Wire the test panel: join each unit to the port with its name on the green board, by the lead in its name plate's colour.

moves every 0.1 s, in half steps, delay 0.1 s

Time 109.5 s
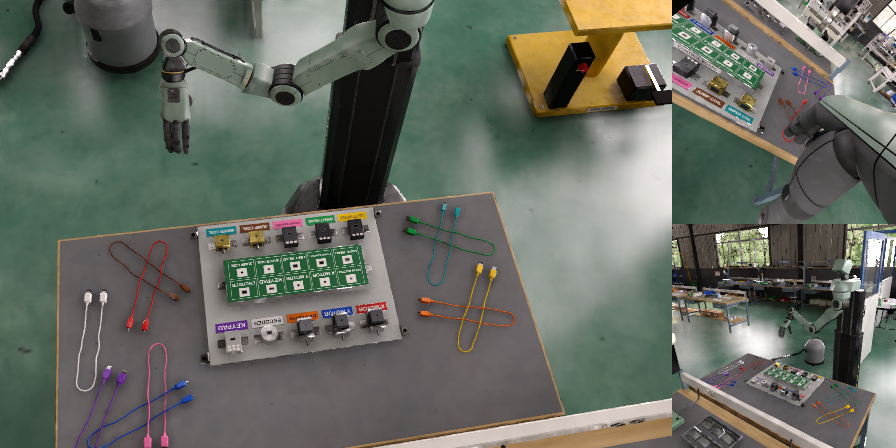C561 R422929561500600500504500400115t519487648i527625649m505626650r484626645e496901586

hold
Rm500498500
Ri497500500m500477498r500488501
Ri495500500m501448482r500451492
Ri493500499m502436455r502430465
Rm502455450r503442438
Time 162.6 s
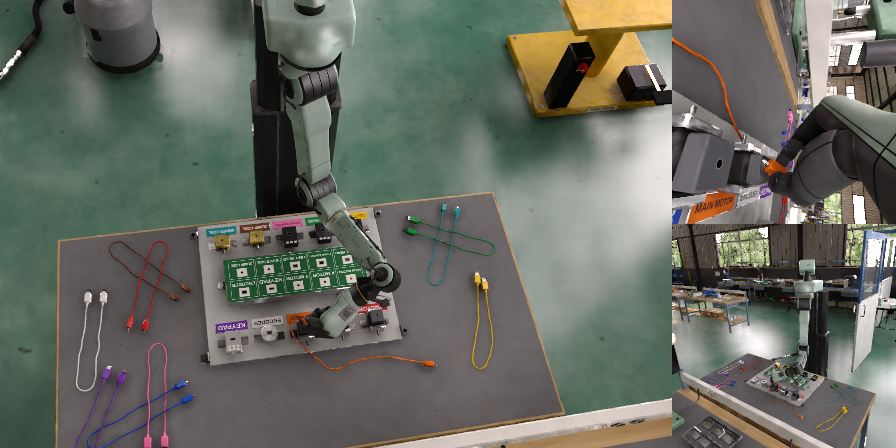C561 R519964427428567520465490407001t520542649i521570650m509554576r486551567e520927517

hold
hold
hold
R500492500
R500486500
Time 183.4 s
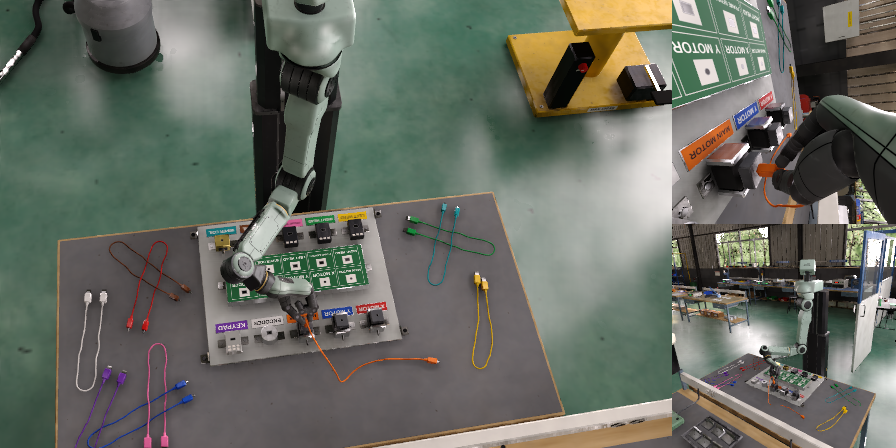C561 R516961429535575443590491543000t517547647i521569651m508553586r486549576e505928522

R500502493t503499500i501496498m500500501r500500501
R500502493t502491501i500505499m500500503r500500503
Rt501485502i499511500r500500503
Rt500486501i498511500m500500502
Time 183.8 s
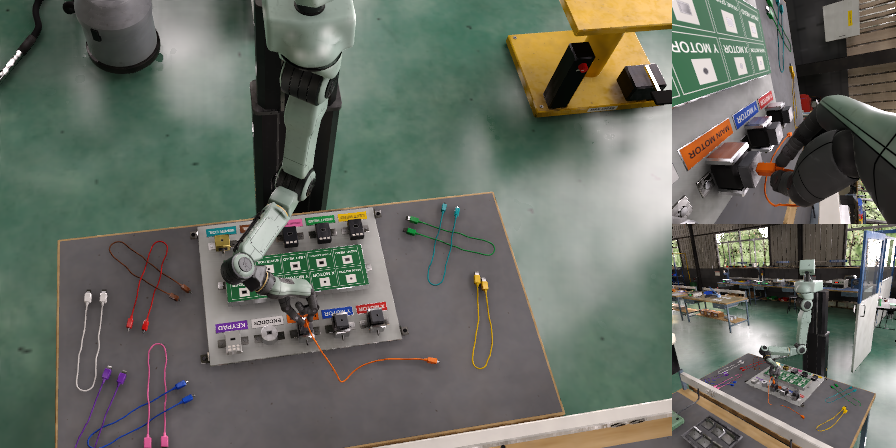C561 R516961429534575444590491543001t519542648i521572650m508553588r486549578e504928521

Ri499508500m500500501r500500501
Rt500497500i499503500
Ri500501500
R499498502t500503500i500499500
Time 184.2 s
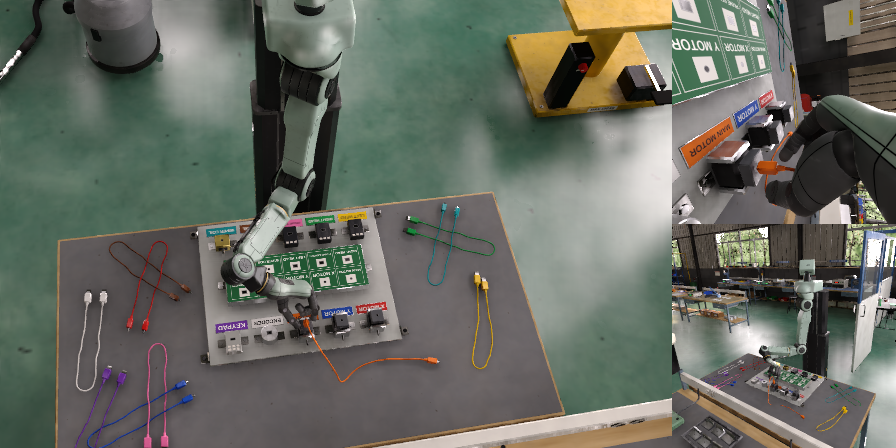C561 R516961428534575444590492543017t519531649i520582650m508553589r486549579e504928521

R497494508t500502500
R494488515t501510498i501491498m500500499r500500499
R489474526501500498500t500501500i500499500m500500501r500500501
R490460532502502497500t500503500i500498500r501500500
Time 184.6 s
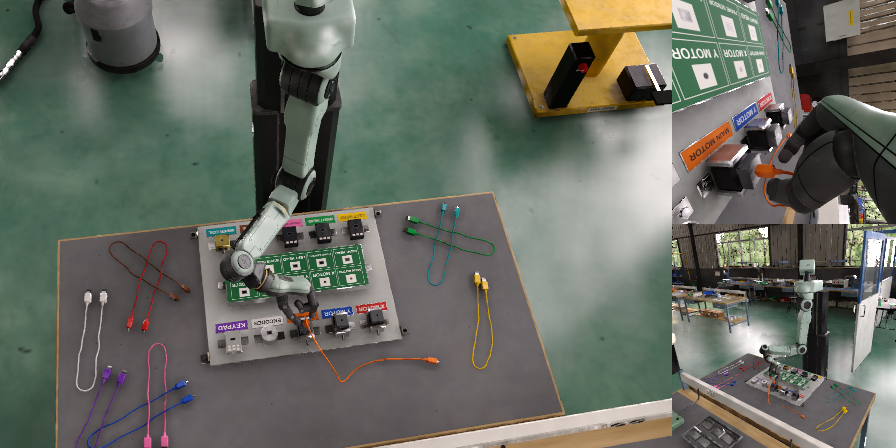C561 R514959431534575444590491543008t520537648i521577649m508553589r486549579e505928522

R506448523509510494500t501511497i502489497m500500498r500500498
R526442508518520488500t500499500i500499500m499500500r500499500
R549442490525530481500t499495501i499504501r500500501
R568448480531536477500t499491502
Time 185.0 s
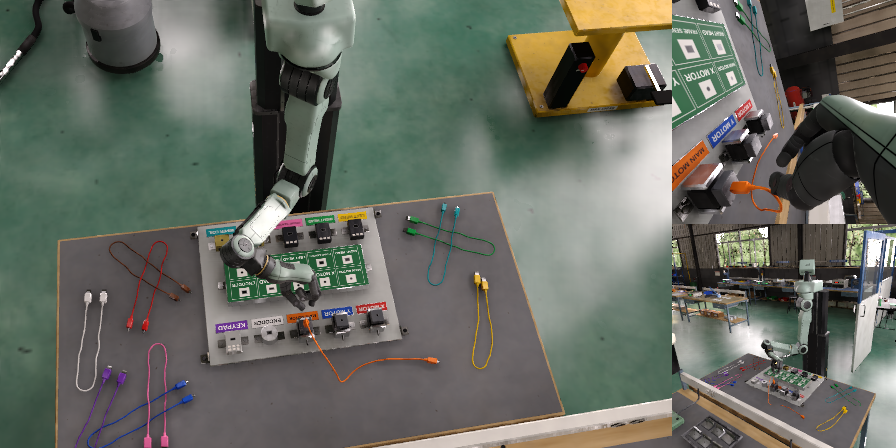C561 R517947435533579447593482531003t520540647i521573649m508553589r487548579e506929525

R579460475532538476500t500496501
R584472474533540474500
R587482473533540474500
R588488472531540473500
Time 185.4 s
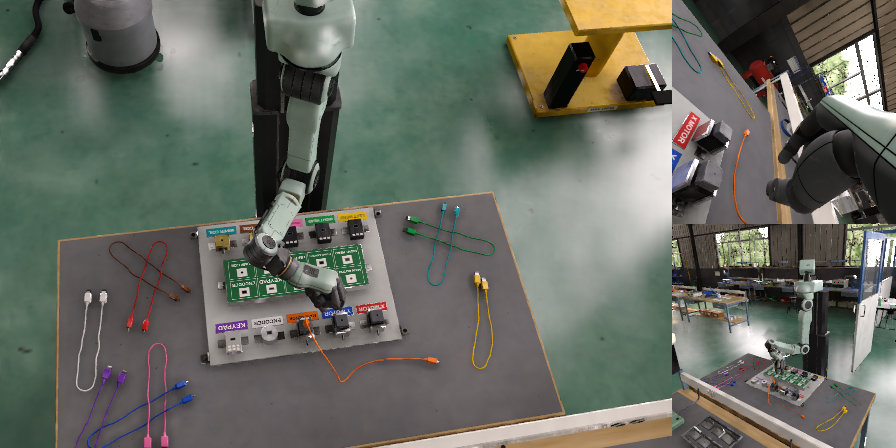C561 R535939430533585459592462495012t519534649i521578650m508553590r487549580e508929527

R588496472531540473500
R587504473531540473500
R587510473533542474500
R587516473532542476500
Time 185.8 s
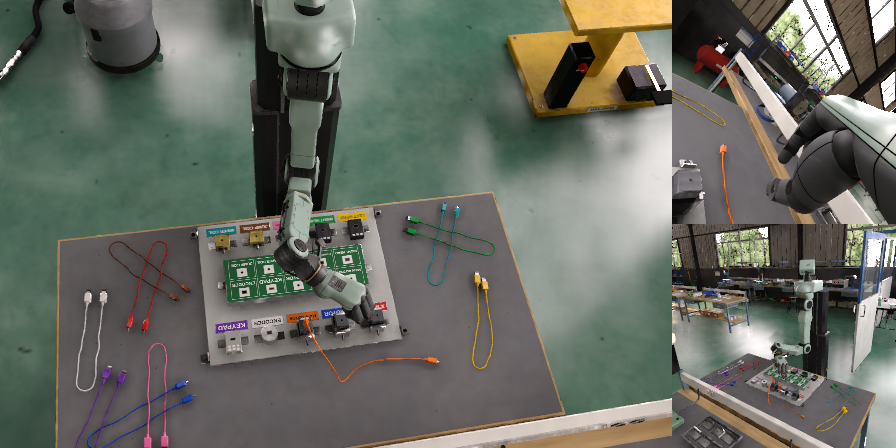C561 R555939424538588471577452457012t519534649i521578650m508553590r487549580e509929531

R583522475530540475500
R578528476529538476500
R571534479528536478500
R565538480525536478500
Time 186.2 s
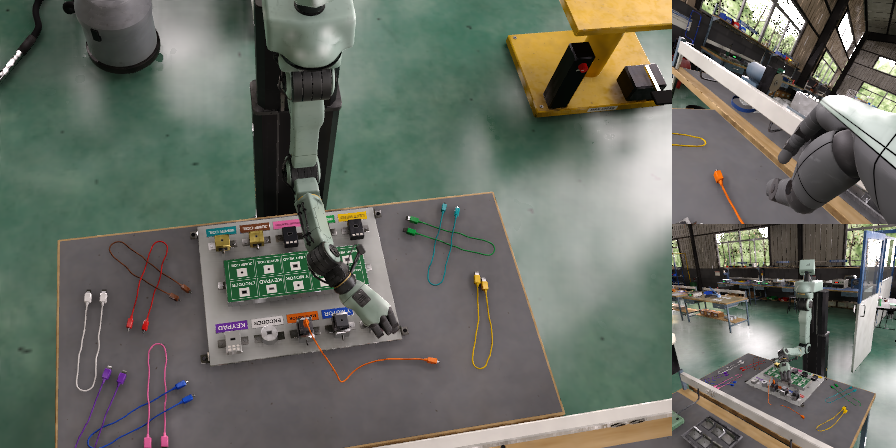C561 R573944419546586480551456426012t519534649i521578650m508553590r487549580e509929531

R561542482525534478500
R556546483525532481500
R550550484525532481500
R544556487525532481500
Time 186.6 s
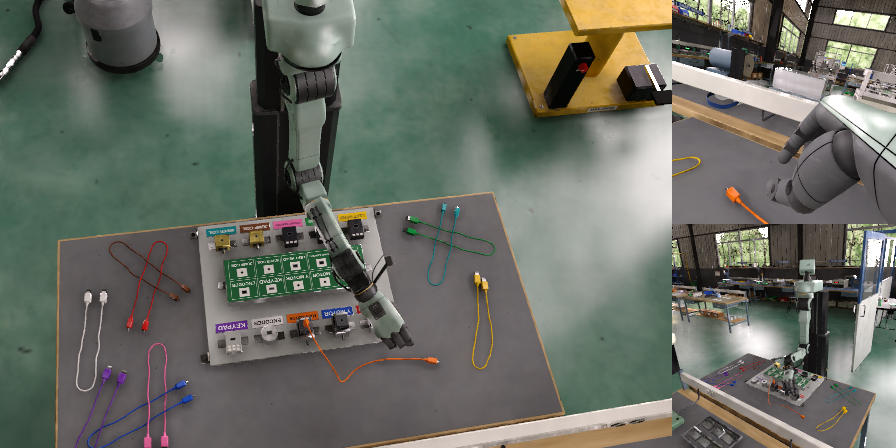C561 R585951416554583484527465410012t519534649i521578650m508553590r487549580e510929529

R537560489525532481500
R533564491524532483500
R525572493525532481500
R518574495525532481500
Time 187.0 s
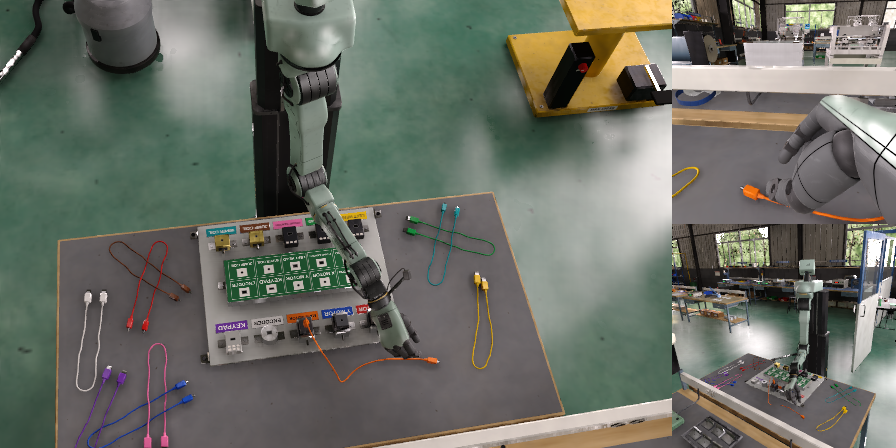C561 R594964413562577486500482402012t519534649i521578650m508553590r487549580e513929525

R510558497520526485500
R503538500514516490500
R500516500507508497500
R500504500
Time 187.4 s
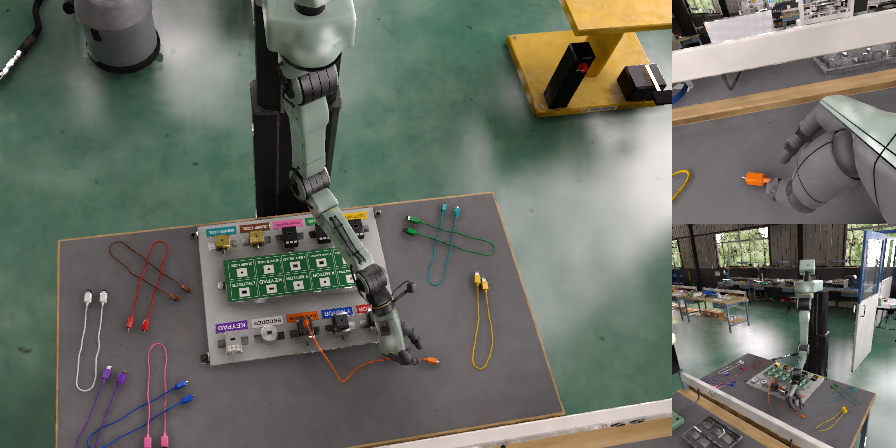C561 R597977412568572486480500402012t519534649i521578650m508553590r487549580e515928523

R500498500500500500500
R500500500
hold
hold
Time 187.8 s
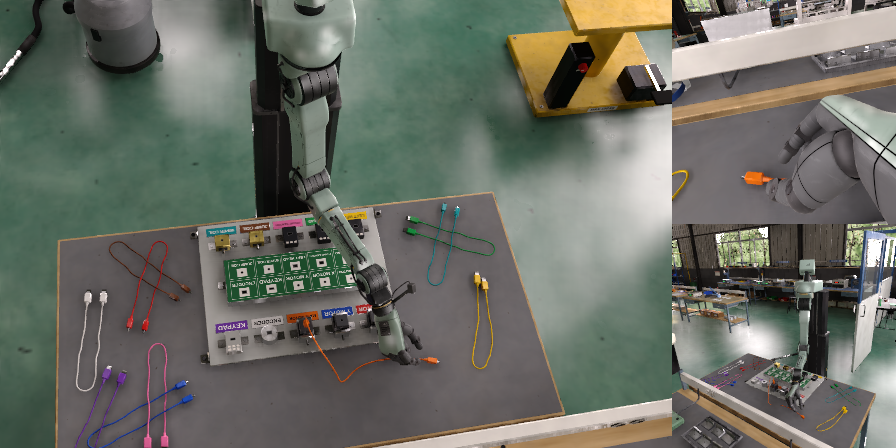C561 R597977412568572486480500402012t519534649i521578650m508553590r487549580e515928523

R506502499500498500500
R515506496500496500500
R525512493500494500500
R529518494500490500500
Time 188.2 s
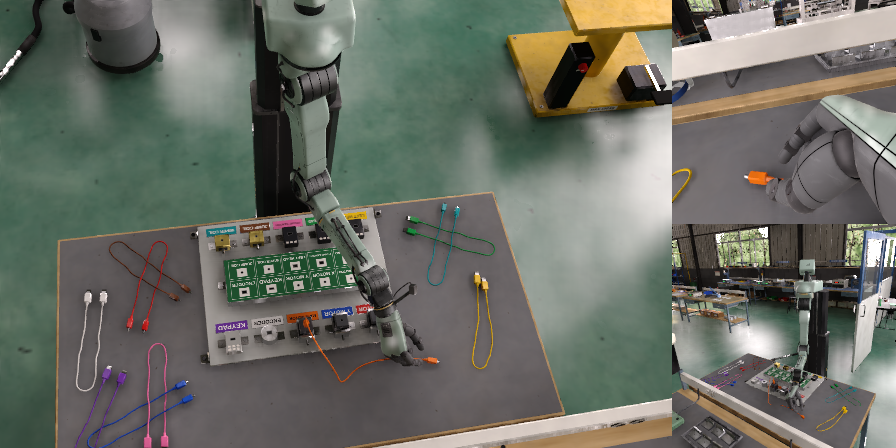C561 R599978412568572487482500402012t519534649i521578650m508553590r487549580e516928522

R532518493500490500500
R529516494500492500500
R521516495500494500500
R514512498500496500500
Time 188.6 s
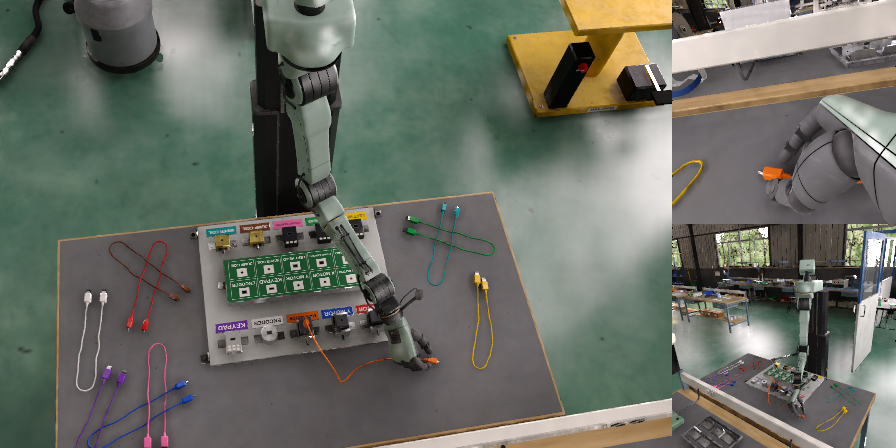C561 R606982410569572492488500401012t519534649i521578650m508553590r487549580e519927516

R506508499
R503504500
hold
hold
